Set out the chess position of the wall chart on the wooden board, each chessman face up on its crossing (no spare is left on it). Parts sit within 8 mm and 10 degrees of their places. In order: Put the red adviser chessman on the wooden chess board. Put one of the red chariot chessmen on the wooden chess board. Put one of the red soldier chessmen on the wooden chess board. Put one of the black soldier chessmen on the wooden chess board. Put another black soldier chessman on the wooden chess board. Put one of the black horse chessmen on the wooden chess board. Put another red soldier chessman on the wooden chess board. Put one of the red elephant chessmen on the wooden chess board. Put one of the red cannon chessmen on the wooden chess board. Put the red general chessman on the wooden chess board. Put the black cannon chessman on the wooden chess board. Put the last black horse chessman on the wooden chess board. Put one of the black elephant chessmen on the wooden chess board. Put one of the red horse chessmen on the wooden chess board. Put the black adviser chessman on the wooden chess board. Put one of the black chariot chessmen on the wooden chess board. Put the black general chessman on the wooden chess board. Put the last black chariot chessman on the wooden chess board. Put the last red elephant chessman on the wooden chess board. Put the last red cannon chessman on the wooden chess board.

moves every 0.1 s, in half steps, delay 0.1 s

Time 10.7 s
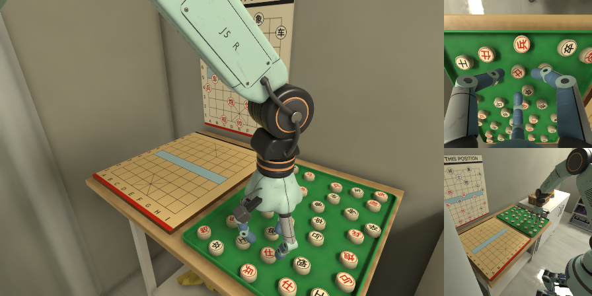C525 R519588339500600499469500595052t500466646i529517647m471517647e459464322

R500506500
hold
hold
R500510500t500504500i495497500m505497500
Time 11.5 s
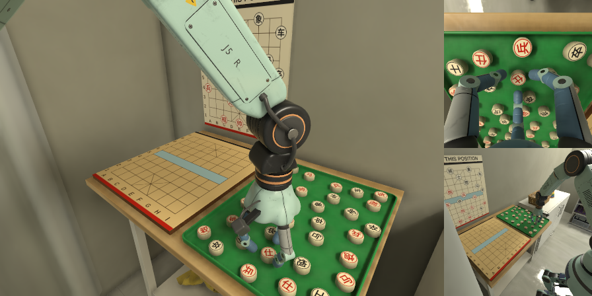C525 R519593338500600500469500595043t500470646i525515647m475515647e461466322

R500514500t500505500i495497500m505497500
Rt500506500i495497500m505497500
Rt500505500i495497500m505497500
Rt500505500i495497500m505497500
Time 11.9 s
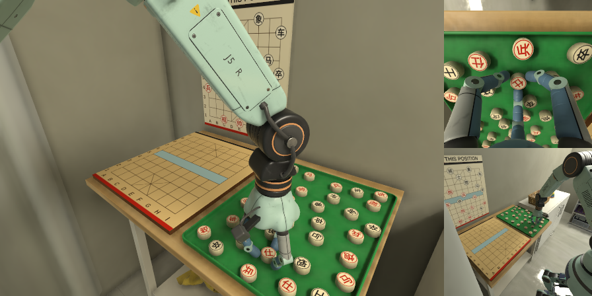C525 R519595338500600500469500595030t500476647i520511647m480511647e463468323

Rt500505500i495497500m505497500
Rt500503499i496497498m504497498
Rt500505497i493496496m507496496
R500496500
R500486500t500505498i494497497m506497497
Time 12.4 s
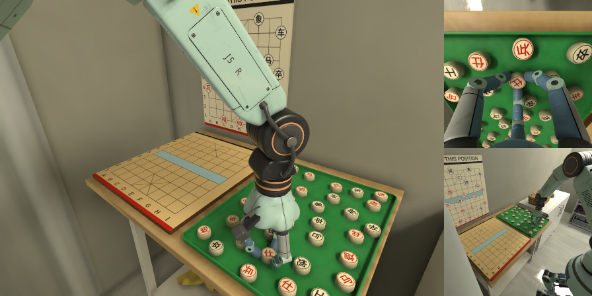C525 R519595338500600500469500595026t500478647i518510647m482510647e463468323

R500474500
R500468500
R500478500
R500492500
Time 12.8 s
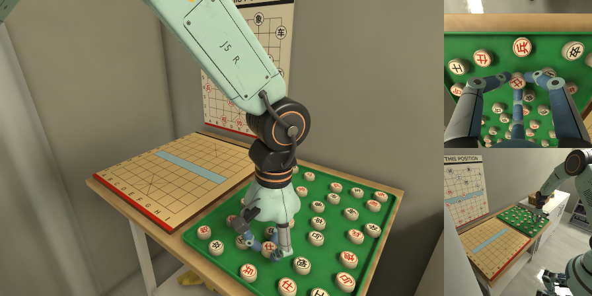C525 R519590338500600500469500595026t500478647i517510647m482510647e460465322

hold
hold
R494494508500502500500
R485486519502506501500
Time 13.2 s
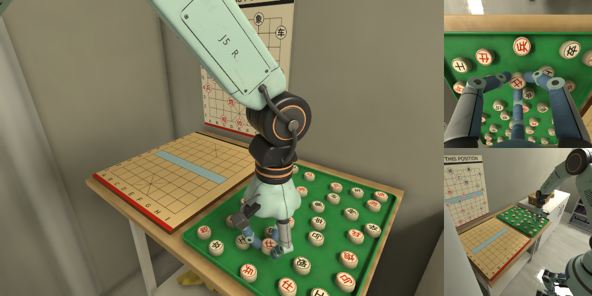C525 R518589339500600500469500595026t500478647i517510647m482510647e460465322

R470484535500510500500
R457486547500512500500
R445486561500516500500
R438488571500520500500
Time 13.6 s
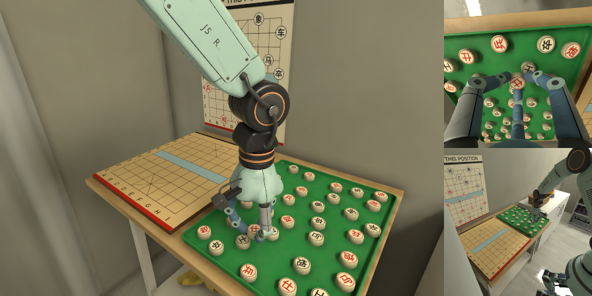C525 R511586347500600500477500597026t500478647i517510647m482510647e455462324

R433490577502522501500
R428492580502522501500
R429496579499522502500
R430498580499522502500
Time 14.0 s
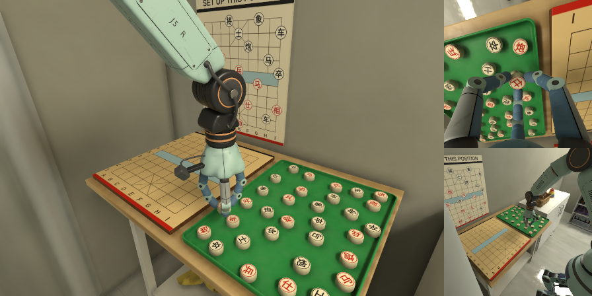C525 R496584364501600500493500600026t500478647i518510647m482510647e447459329

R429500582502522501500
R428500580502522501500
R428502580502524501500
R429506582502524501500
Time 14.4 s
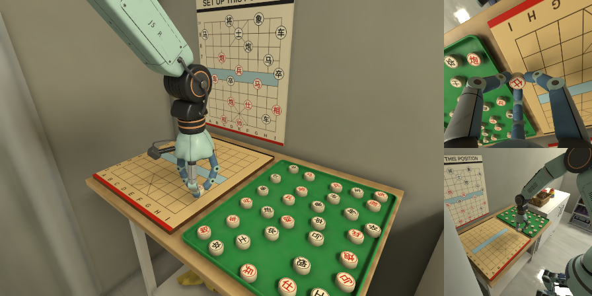C525 R481584382500600500510500599025t500478647i517510647m483510647e440459336

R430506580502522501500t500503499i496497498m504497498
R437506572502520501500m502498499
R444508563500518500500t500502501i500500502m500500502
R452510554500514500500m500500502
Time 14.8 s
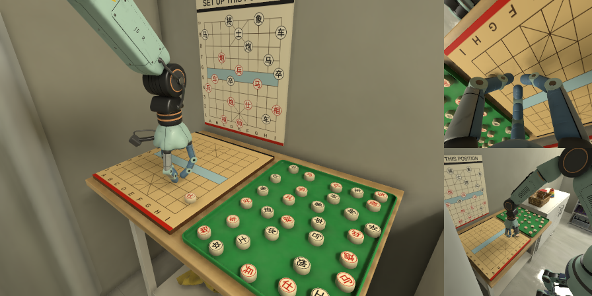C525 R466585399500600500526500596013t500483645i512506644m489507644e435462343

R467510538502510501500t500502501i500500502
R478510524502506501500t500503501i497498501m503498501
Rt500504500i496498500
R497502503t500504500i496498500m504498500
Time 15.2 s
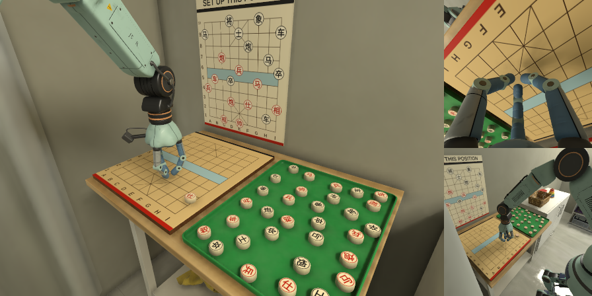C525 R460588406500600500533500595010t500486647i511506647m489506647e433465349

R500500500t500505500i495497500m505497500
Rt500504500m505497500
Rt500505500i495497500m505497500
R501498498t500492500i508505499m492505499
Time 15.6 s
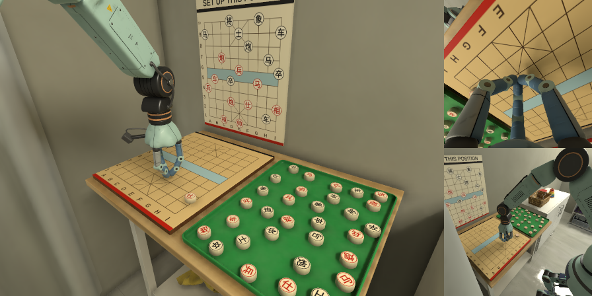C525 R459588406500600500532500595001t500491647i507504647m493504647e433465349

R504494495t500479500i518511499m481511499
R508492491t500477499i522513499m477513499
R513492484t500482500
R518492478
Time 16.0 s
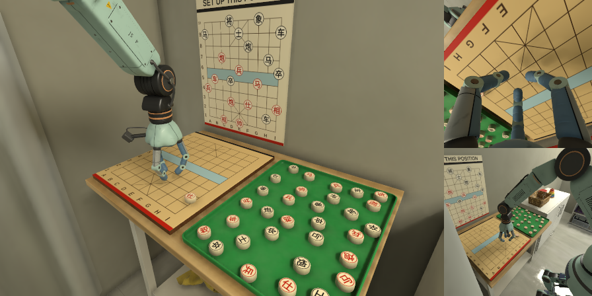C525 R461586405500600500532500595039t500471647i523514647m476514647e433465348

R523492472
R526492467m499501500
R529494464
R529496464
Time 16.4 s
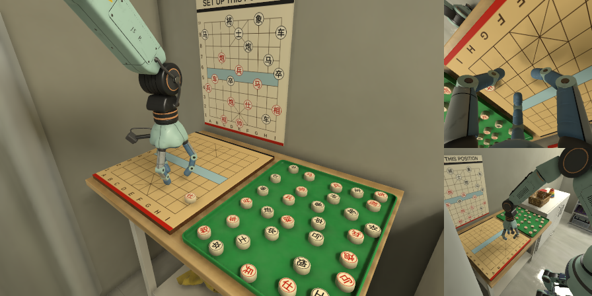C525 R466585398500600500532500595052t500466647i529517647m470517647e434462344

R529500464
R528502466500498500500
R528504466
R526504467
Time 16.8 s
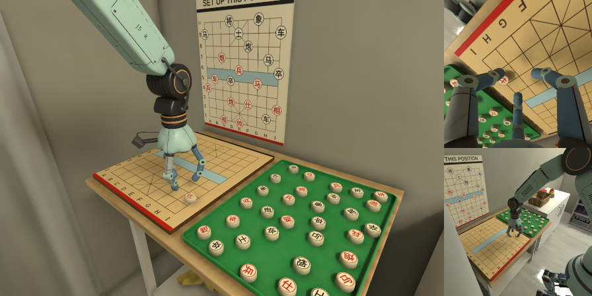C525 R472585391500600501532500595053t500466647i529517647m470517647e436461341

R523504472
R518506478
R513506484
R508506491
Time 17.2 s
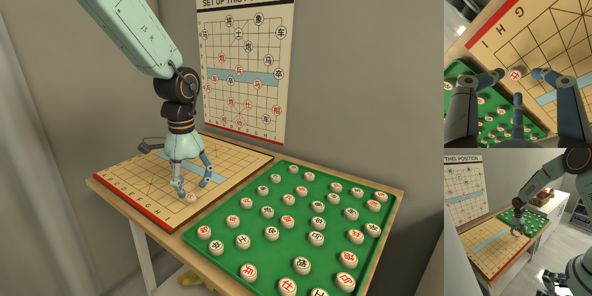C525 R476586385500600501532500595053t500466647i529517647m470517647e438460338

hold
hold
R500510500t500503500i498499500m502499500
R500520500t500506500i496497500m504498500
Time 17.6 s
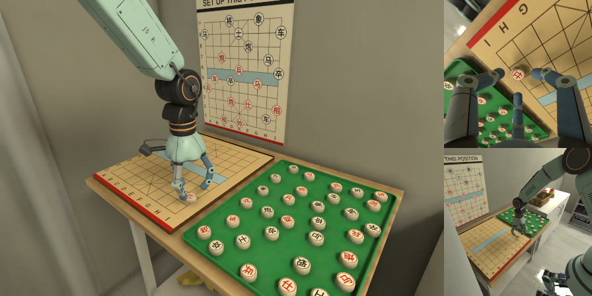C525 R477587384500600500532500595053t500466647i529517647m470517647e439460338

R500526500
R500524500t500506500i496497500m504497500
R500520500t500506500i496498500m504497500
R500514500t500506500i496498500m504497500
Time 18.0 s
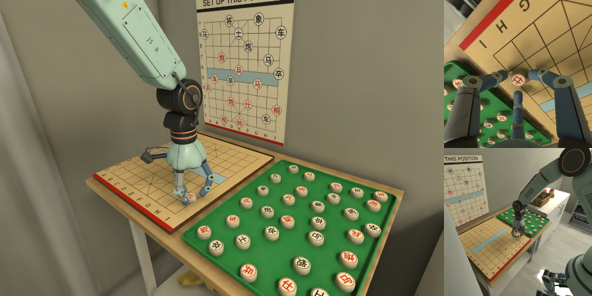C525 R477592384500600500532500595041t500473647i525514647m474515647e441463340

Rt500506500i496498500m504498500
Rt500506500i496498500m505498500
R500500500t500506500i496498500m505498500
Rt500506500i496498500m504498500
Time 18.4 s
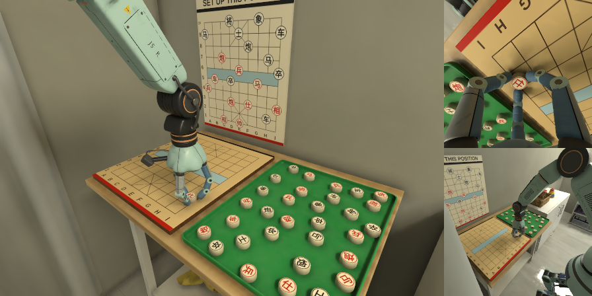C525 R477593384500600500532500595029t500480647i521512647m479512647e441464341

Rt500501500i498499500m500499500
Rt500504498i495497498m504497498
R500494500t500505497i494496497m506496497
R500486500t500506497i493496497m507496497
R500474500
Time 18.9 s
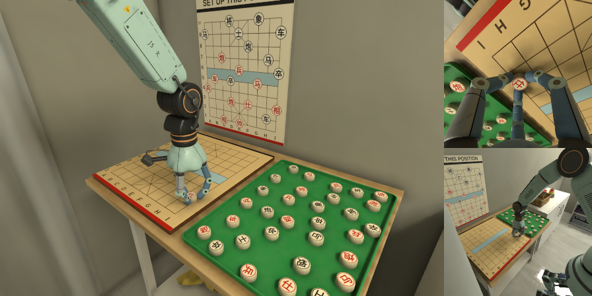C525 R477593384500600500532500595026t500482647i519511647m481511647e441463341

R500468500
R500478500t500505498
hold
hold
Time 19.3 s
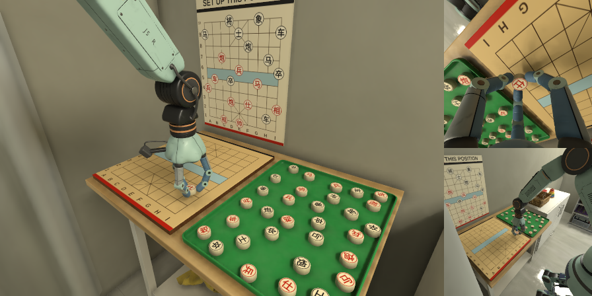C525 R477587384500600500532500595025t500483647i519511647m481511647e439461339

R491496511497502500500
R479492526497506500500
R462494547500514500500
R447500563500520500500
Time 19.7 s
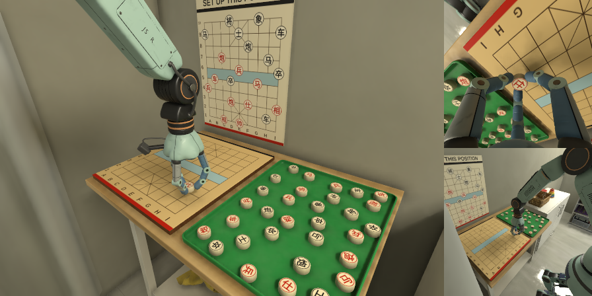C525 R475586387500600499534501594025t500483647i519511647m481511647e438461340

R441506573500522500500
R444510570502520501500
R459512551502514501500
R472514534500510500500
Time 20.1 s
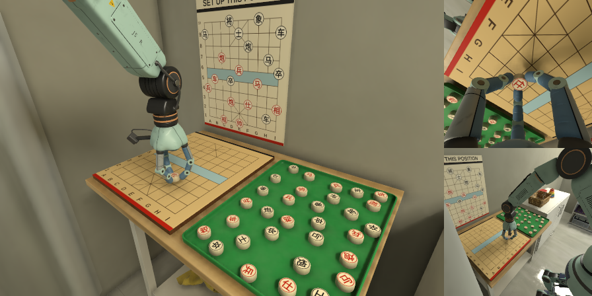C525 R463587401500600499548501588025t500483647i519511647m481511647e434464346

R487520516
R496526505
R500522500
R500514497502500501500
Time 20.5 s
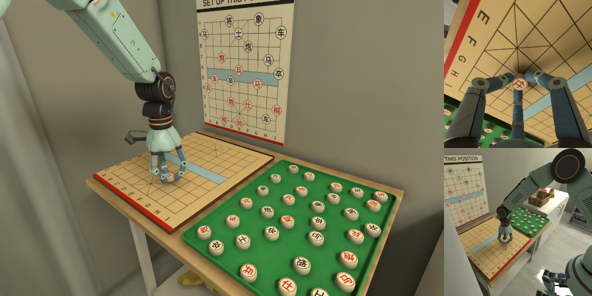C525 R459592406500600499551501586025t500483647i519511647m481511647e433468351

R500506500m507497497
R500502500
hold
hold
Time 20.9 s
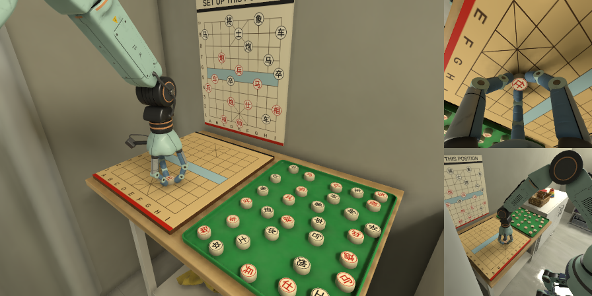C525 R459593406500600500551500586025t500483647i519511647m481511646e434468351

R500500500t500502499i497498499m503499499
R500498500t500499500i499500500m500499500
Rt500498500i502501500m498501500
Rt500496500i504502500m496502500
R500496500t500487500i509505500m491506500
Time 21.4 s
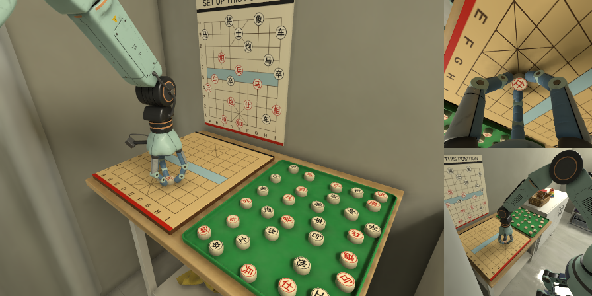C525 R459593406500600500551500586028t500481647i520512647m480511647e434468351

R500490500t500485500i511506500m489507500
R500482500i507504500m493504500
R501476498
R509478492
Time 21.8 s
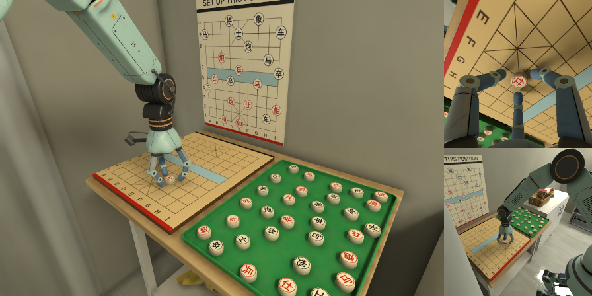C525 R459591406500600500551500586052t500467647i529517647m470517647e433467350

R519484482
R535486466
R550488450
R567488436
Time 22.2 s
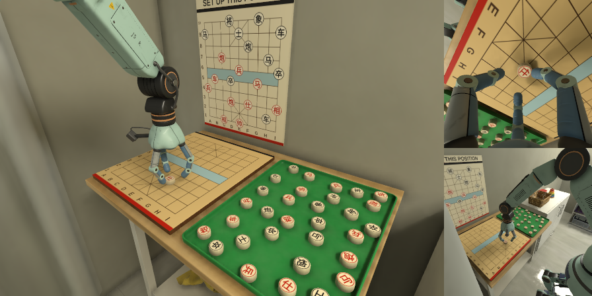C525 R463587402499600500551500586053t500465647i530517647m470517647e434464346

R577492426
R585496420498498499500
R586498418
R582504420
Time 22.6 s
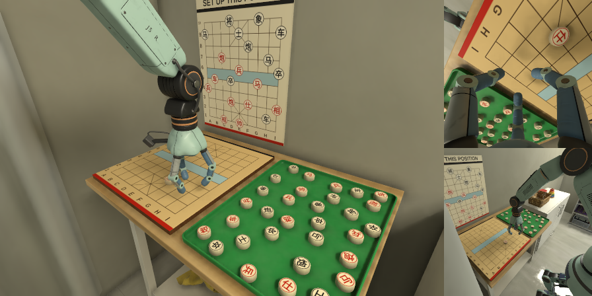C525 R480585386499600500551500586053t500465647i530517647m470517647e440461339

R580508423
R570510433
R558510444
R541512461
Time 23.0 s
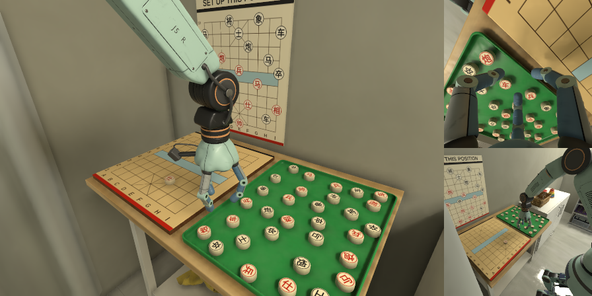C525 R497586369499600500551501586053t500465647i530517647m470517647e448462333

R526512474
R512508489501498498500
hold
R500500500
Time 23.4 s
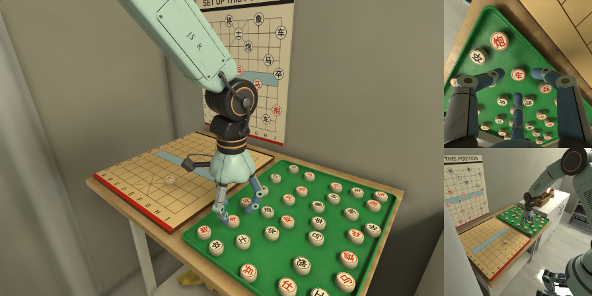C525 R503589363500600500550500587053t500465647i530517647m470517647e452464332

hold
R500502500t500505500i495497500m504498500
R499510502
R499520502t500505500i495497500m504498500
R499526502t500505500i495497500m504497500
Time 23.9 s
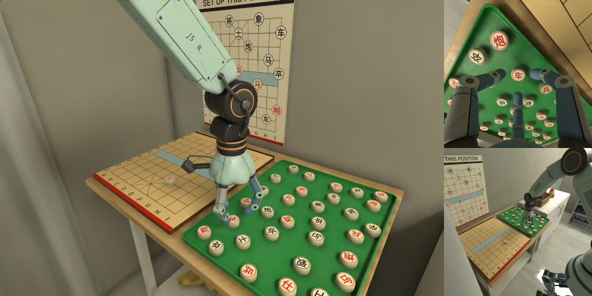C525 R503590363500600500550500587047t500469647i527516647m472516647e452464332

R500526500t500505500i495497500m504497500
R500520500t500505500i495497500m504497500
R500512500t500505500i495497500m504498500
R500506500t500505500i495497500m504498500
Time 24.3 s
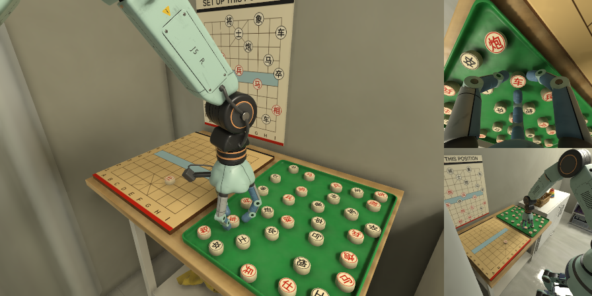C525 R503595363500600500550500587035t500475647i521512647m477513647e454467333

Rt500505500i495497500m504498500
Rt500505500i495497500m504498500
Rt500501500i498499499m502499500
Rt500504498i494496497m506497498
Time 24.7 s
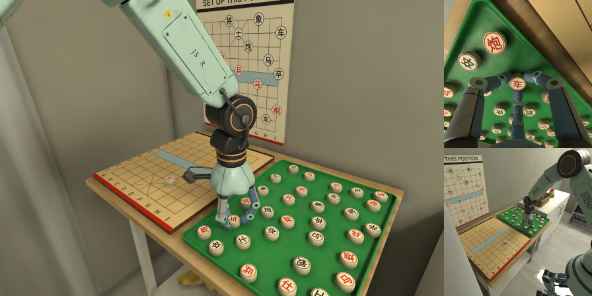C525 R503595363500600500550500587027t500479647i517510648m480512647e454467334

Ri493496496m506497497
R500494500t500505498
R500484500i494497497
R500474500
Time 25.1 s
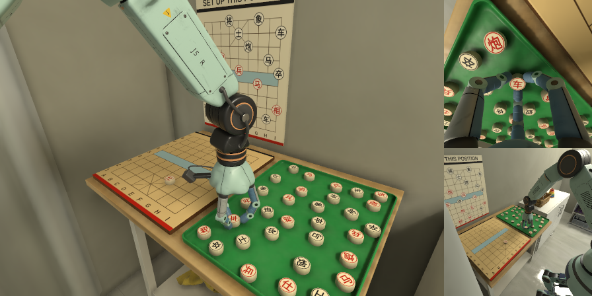C525 R503594363500600500550500587026t500480647i517510647m480511647e454467333

R500470500m505497498
R500478500
hold
hold
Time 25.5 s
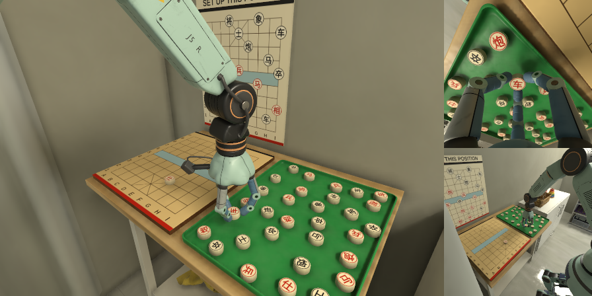C525 R503589363500600500550500587026t500480647i517510647m480511647e452464332

hold
R494494508499506502500
R488486518499514502500
R478484534498524499500
R468486546500534500500
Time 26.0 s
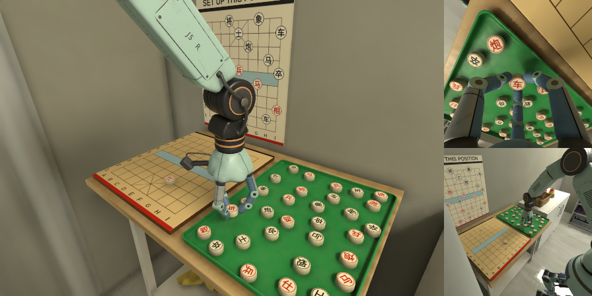C525 R501588365499600500554501584026t500480647i517510647m480511647e451463332

R457488560500544500500
R449490570500552500500
R447492575500556500500
R445494581502560501500
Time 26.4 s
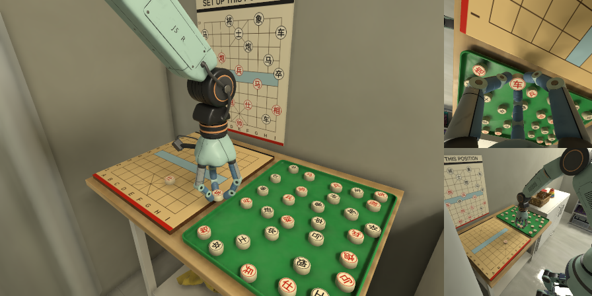C525 R493585378500600499578500563026t500480647i517510647m480511647e446463336

R444496579502560501500
R444498579500560500500
R442500582500562500500
R443502580502562501500
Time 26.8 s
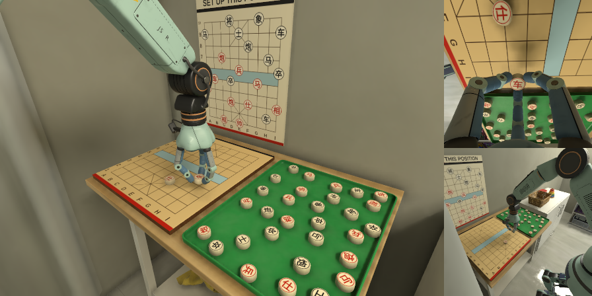C525 R481584395500600499597500523026t500480647i517510647m480511647e441465343

R444500579502560501500
R444500579500560500500
R442500582500562500500
R445500579502560501500
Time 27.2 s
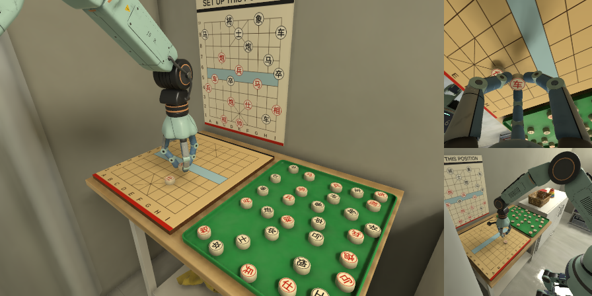C525 R468584413500600499597500477026t500480647i517510647m480511647e436470352

R444502579502560501500
R443506580500560500500
R446508577500558500500
R450508572502556501500
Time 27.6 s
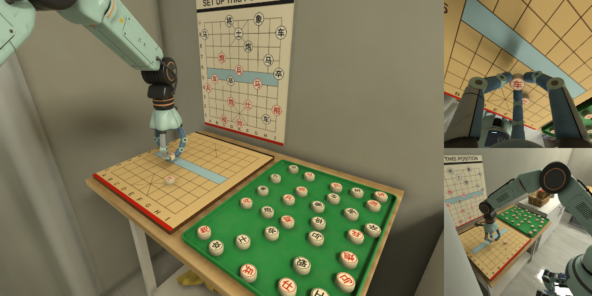C525 R456585431500600499578500437026t500480647i517510647m480511647e431478361

R456510565502548501500
R462512554501540498500
R473514537501530498500
R484514523502518501500
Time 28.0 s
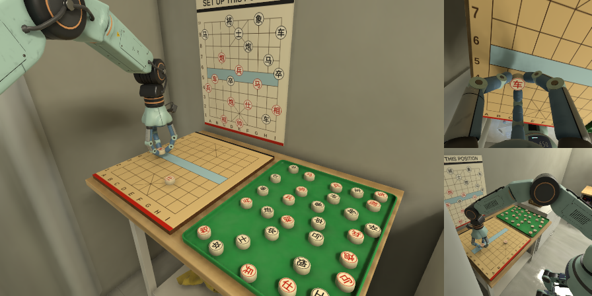C525 R446587445500600500550500413026t500480647i517510647m480511647e427487369

R494520511502508501500
R499526504i495497498m505496498
R500524500
R500514500
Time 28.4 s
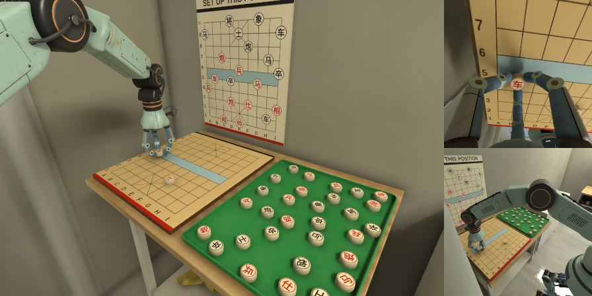C525 R444592448500600500542501409026t500480647i517510647m480511647e426492371

hold
R501502498t500503498i497497498m504498498
hold
Ri497498499
Rt500503499i498499499m503499499
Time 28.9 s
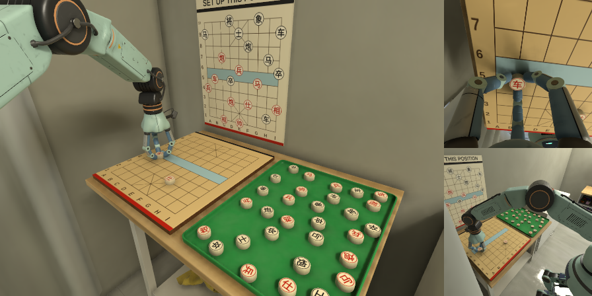C525 R444593448500600501542501409026t500479646i517509646m480511646e426492372

R500500500t500501500i499500500m501499500
R500498500t500499500i501501500m499500500
Rt500497500i503502500m497501500
Rt500495500i504502500m495503500
R500496500t500487500i512507500m489507500
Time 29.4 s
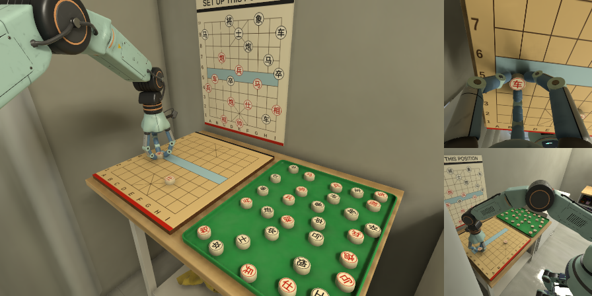C525 R444593448500600501542501409029t500478647i518510647m479511646e426492372

R500490500t500489500m492505500
R500482500i508505500m495503500
R500474500t500498500m499501500
R508478493
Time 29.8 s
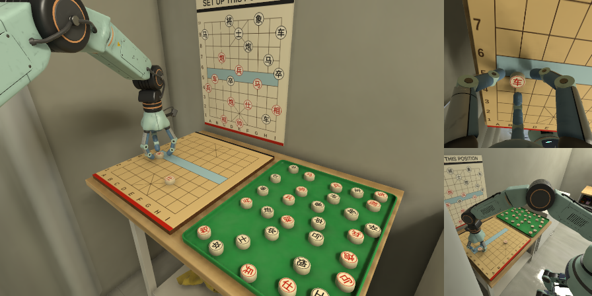C525 R444591448500600501542501409052t500466647i529516647m470517646e426491371

R518484487
R537486476
R554488464
R570490451
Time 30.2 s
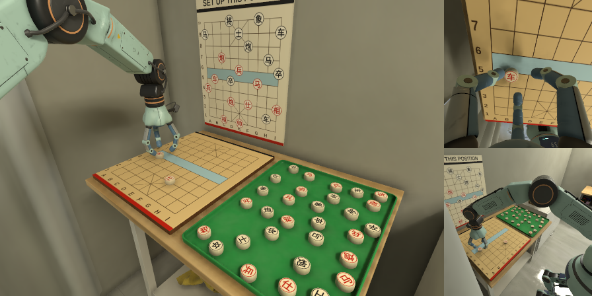C525 R448587445500600501542501409053t500465647i530517647m470517646e428487368

R581490444
R586492441
R589496438
R590498436
